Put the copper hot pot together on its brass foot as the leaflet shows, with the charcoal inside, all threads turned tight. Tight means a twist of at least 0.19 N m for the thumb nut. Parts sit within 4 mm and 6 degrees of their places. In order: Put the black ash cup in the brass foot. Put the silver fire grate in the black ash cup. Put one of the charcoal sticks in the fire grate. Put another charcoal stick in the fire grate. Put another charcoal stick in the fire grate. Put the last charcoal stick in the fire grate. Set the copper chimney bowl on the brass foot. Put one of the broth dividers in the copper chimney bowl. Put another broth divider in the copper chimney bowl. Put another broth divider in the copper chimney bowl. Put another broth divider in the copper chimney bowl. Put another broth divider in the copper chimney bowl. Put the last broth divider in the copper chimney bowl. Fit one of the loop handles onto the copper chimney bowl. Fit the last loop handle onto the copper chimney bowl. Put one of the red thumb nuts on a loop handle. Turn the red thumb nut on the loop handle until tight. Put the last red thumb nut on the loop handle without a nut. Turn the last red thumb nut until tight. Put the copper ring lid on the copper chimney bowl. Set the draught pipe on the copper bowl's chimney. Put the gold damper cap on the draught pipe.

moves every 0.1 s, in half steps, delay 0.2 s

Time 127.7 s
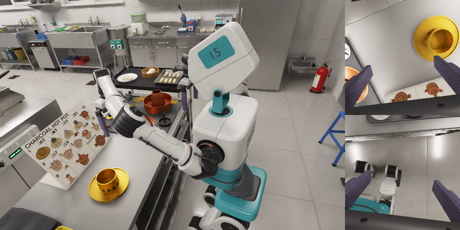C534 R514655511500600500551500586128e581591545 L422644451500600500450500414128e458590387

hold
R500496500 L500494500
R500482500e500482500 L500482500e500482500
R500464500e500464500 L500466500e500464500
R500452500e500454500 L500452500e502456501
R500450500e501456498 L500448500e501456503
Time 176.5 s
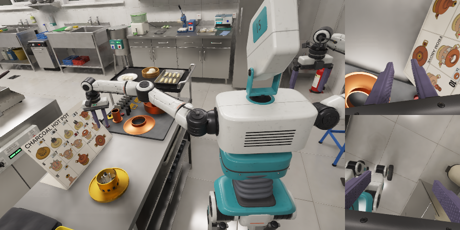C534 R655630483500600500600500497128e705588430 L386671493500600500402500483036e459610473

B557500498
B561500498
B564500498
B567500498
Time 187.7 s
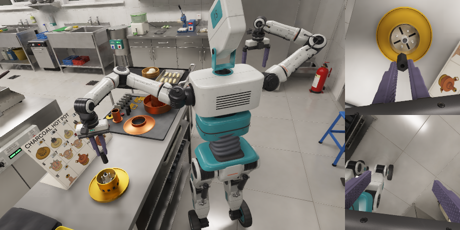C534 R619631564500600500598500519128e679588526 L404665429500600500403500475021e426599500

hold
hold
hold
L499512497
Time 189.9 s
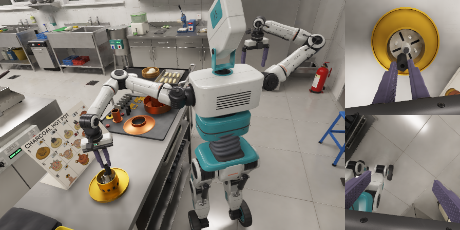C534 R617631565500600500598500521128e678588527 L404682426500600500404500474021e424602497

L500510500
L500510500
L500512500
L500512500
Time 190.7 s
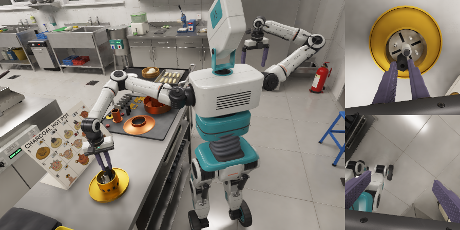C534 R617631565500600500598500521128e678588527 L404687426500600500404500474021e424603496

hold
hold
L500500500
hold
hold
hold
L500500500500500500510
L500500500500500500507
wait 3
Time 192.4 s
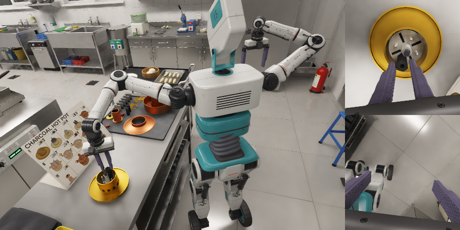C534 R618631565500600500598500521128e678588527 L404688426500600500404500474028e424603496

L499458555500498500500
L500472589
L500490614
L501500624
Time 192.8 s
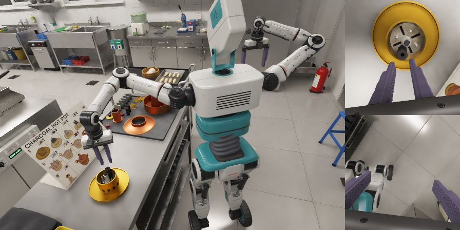C534 R617630564500600500598500521128e678588527 L404680432500600501404500473034e427601502

L500502625501498498500
L499500627
L499500627
L498500624
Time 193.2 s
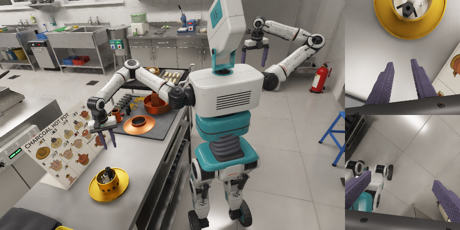C534 R617631565500600500598500521128e678588527 L403679458500600500404500472035e439599523

L498500624
L499500627503498499500
L499500627
L500500625
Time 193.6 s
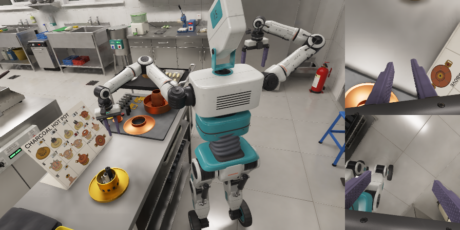C534 R618631565500600500598500521128e678588527 L403679485500600500404500472035e456601537

L500500625500498500500
L499502627
L497504626
L498506624
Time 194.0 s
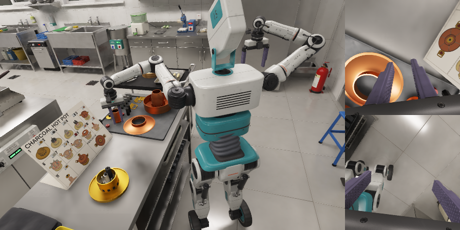C534 R618631565500600500598500521128e678588527 L402679509500600500404500471035e470605545

L498510624503498499500
L500514625
L497518626
L498522624502498501500
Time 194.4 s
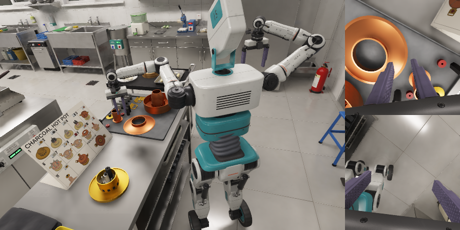C534 R618631565500600500598500521128e678588527 L402680540500600500405500469035e476609548

L496522620
L496520610
L496516596
L498512571
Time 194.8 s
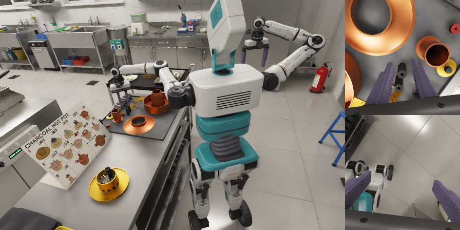C534 R618631565500600500598500521128e678588527 L401684567501600499405500468035e474614548

L499508545
L495504521
hold
hold
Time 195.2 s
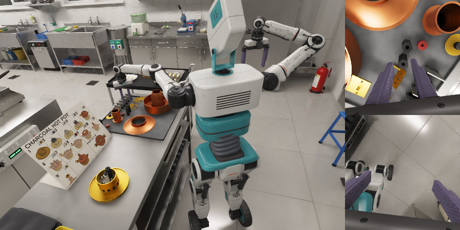C534 R617631565500600500598500521128e678588527 L401687583500600499405500468035e466618546

L500500500
hold
L499512502500498500500
L497524501
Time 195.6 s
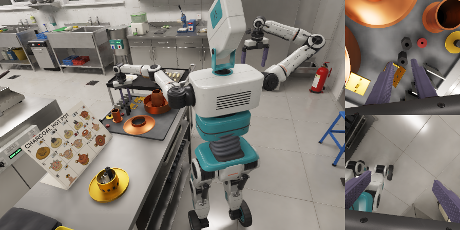C534 R618631565500600500598500521128e678588527 L401687584500600500405500468035e465618546

L497534501
L497536501
L500532500
L500524500
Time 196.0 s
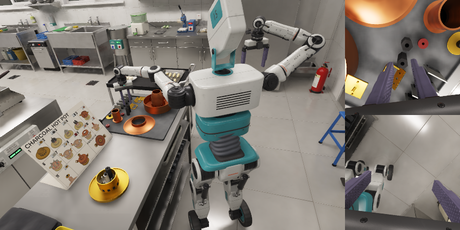C534 R617631565500600500598500521128e678588527 L401692584500600500405500467035e465620546

hold
L500504500
hold
L500500500500498500464
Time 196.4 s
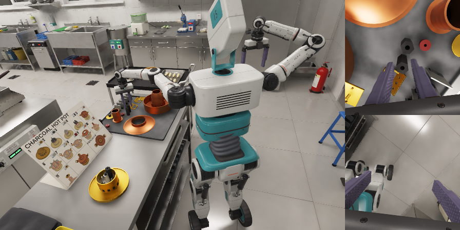C534 R617631565500600500598500521128e678588527 L401697584500600500405500467035e464623546

hold
L500500500500500500500
hold
hold
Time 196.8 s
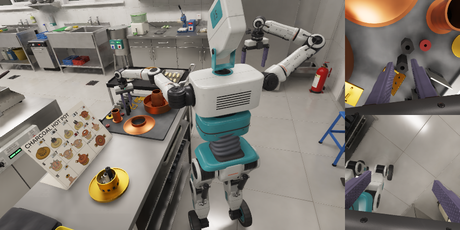C534 R617631565500600500598500521128e678588527 L401697584500600500406500467035e464623546

hold
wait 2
L500482500
L500460500
L500436500
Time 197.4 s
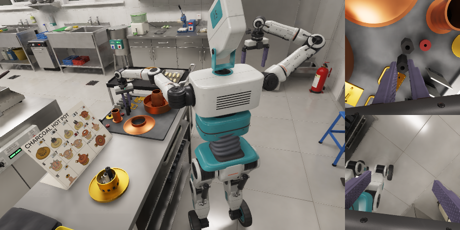C534 R618631565500600500598500521128e678588527 L401697584500600500406500467021e464623546

L499420497
L500416486
L500424468
L500448432
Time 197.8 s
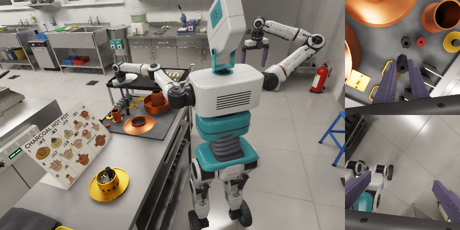C534 R617631565500600500598500521128e678588527 L400682584500600501406500467021e465616546

L499474398500502500500e544466510
L500488379
L500490372
L499492369496502499500
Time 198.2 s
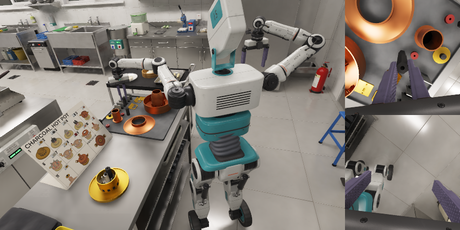C534 R618631565500600500598500521128e678588527 L400672567500600502405501468021e472608547

L499492369
L497494368
L496494370498502499500
L496494370
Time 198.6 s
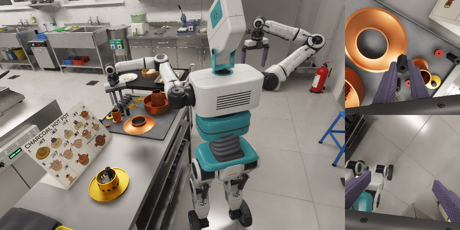C534 R618631565500600500598500521128e678588527 L401671539500600501405500468021e476604547

L496496370497502501500
L498498371e456476475
L498500371e448478470
L499500369
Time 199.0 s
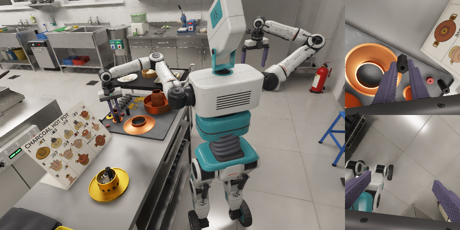C534 R617631565500600500598500521128e678588527 L401670511500600501405500470021e469600544

L498502371498502499500
L498502371
L498502371
L498502371499502502500
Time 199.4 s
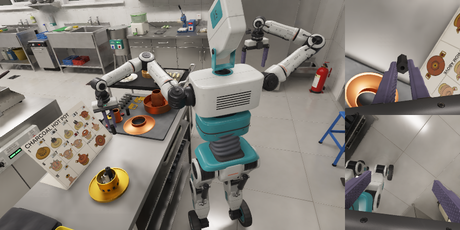C534 R618631565500600500598500521128e678588527 L401670483501600501404501471021e456595535

L500500372
L500500372
L497502372
L497502372497502501500
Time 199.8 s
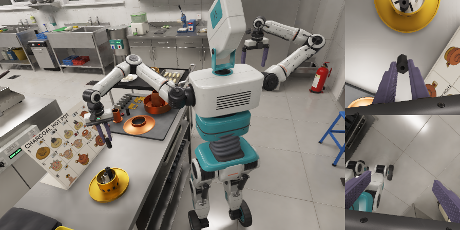C534 R618631565500600500598500521128e678588527 L401670454500600501404501472021e440593520

L498502374
L499502384
L498502400
L498500428499502502500
